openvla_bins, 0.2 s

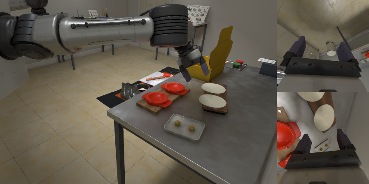R 257 -74 806, 46 88 11, 69 -28 -67, 76. L -475 -278 938, -1 88 47, 100 3 -3, 94. Base. Camera 442, 1 -88 -47

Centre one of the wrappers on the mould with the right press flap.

131 143 133 128 128 128 111 128 128 128 128 128 128 255 128 128 128
